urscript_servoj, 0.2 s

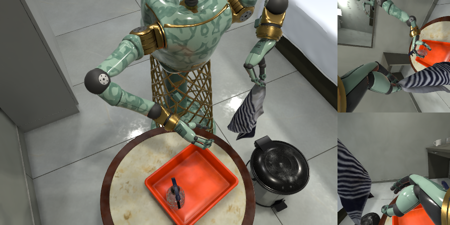R joints 113 57 22 129 -50 36 25, 383 -100 763, 15 85 -51, 99 -15 3, 42, tips 12 12 105, 18 67 106, 4 67 106. L joints 170 11 32 101 -5 -31 -62, 410 30 997, 52 14 -84, -20 98 3, 0, tips 13 -34 105, 17 -42 105, 4 -39 106. Torso joints 525. Camera 768 -386 1607, -52 20 -83, 42 91 -4
servoj([1.9712, 0.9946, 0.3820, 2.2535, -0.8774, 0.6330, 0.4306]) # right
rq_move(122) # right
set_thumb([0.012, 0.012, 0.105]) # right
set_index([0.018, 0.067, 0.106]) # right
set_middle([0.004, 0.067, 0.106]) # right
servoj([2.9719, 0.1955, 0.5605, 1.7684, -0.0826, -0.5395, -1.0870]) # left
rq_move(255) # left
set_thumb([0.013, -0.034, 0.105]) # left
set_index([0.017, -0.042, 0.105]) # left
set_middle([0.004, -0.039, 0.106]) # left
set_torso([0.525])

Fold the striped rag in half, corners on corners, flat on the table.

servoj([1.9609, 0.9857, 0.3563, 2.3026, -0.8209, 0.7073, 0.3792]) # right
rq_move(121) # right
set_thumb([0.013, 0.012, 0.105]) # right
set_middle([0.004, 0.067, 0.105]) # right
servoj([2.9704, 0.0280, 0.5175, 1.6708, -0.1235, -0.6507, -0.7959]) # left
set_thumb([0.014, -0.048, 0.100]) # left
set_index([0.016, -0.033, 0.102]) # left
set_middle([0.004, -0.034, 0.104]) # left
